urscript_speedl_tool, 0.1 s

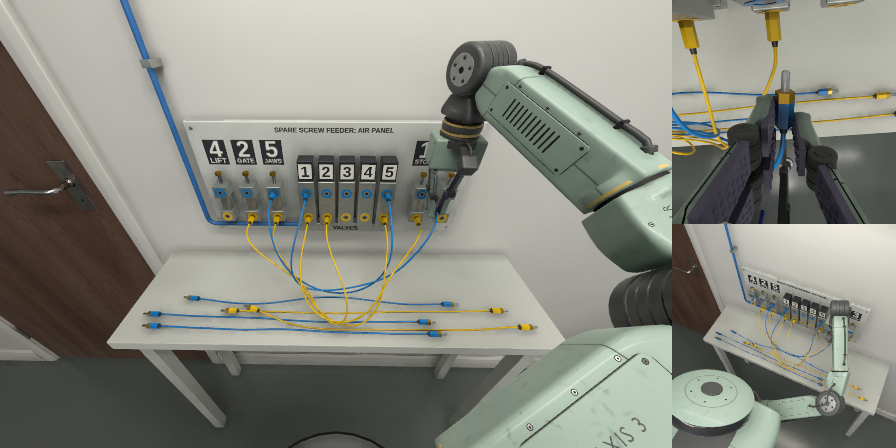R 210 294 439, -1 100 2, 99 1 -10, 12. Base. Head 0 38. Camera 561, 0 61 79, 100 0 0

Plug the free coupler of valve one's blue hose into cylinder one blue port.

speedl(in_tool([0.086, -0.012, 0.014, -0.04, -0.04, -0.29]), a=5)
rq_move(255)
set_base([0.000, 0.000, 0.00])
set_head([0.00, 0.00])
